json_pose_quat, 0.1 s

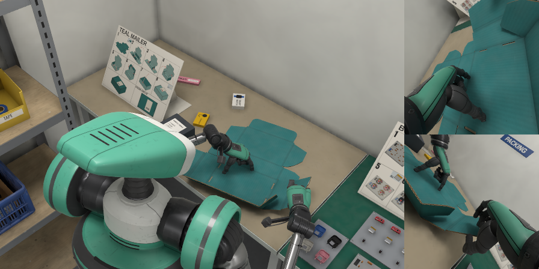R 465 -319 86, 54 2 -84, 77 40 50, 28, tips 15 17 107, 16 76 108, 6 44 74, -10 40 66, -21 39 60. L 565 -78 14, 3 0 -100, -54 84 -1, 66, tips 16 10 124, 14 -99 125, 6 -43 75, -10 -40 67, -22 -39 59. Base. Camera -481 -426 1269, 64 31 -70, 44 -90 0
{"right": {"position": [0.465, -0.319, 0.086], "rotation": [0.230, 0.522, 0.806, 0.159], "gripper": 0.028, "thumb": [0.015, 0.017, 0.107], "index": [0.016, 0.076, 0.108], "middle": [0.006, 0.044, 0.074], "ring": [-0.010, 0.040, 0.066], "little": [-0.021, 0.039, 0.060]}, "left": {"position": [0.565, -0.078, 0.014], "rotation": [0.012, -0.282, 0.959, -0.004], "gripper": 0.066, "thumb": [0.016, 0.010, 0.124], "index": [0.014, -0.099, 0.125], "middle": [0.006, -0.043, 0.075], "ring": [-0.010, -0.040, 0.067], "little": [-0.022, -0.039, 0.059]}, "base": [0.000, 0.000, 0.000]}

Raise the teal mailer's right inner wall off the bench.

{"right": {"position": [0.470, -0.294, 0.104], "rotation": [0.219, 0.475, 0.839, 0.147], "gripper": 0.026, "thumb": [0.015, 0.019, 0.106], "index": [0.016, 0.076, 0.107], "middle": [0.006, 0.043, 0.074], "ring": [-0.010, 0.041, 0.066], "little": [-0.020, 0.039, 0.060]}, "left": {"position": [0.563, -0.077, 0.001], "rotation": [0.008, -0.278, 0.961, -0.003], "gripper": 0.051, "thumb": [0.016, -0.002, 0.127], "index": [0.018, -0.090, 0.128], "middle": [0.006, -0.043, 0.074], "ring": [-0.010, -0.040, 0.066], "little": [-0.021, -0.039, 0.060]}}
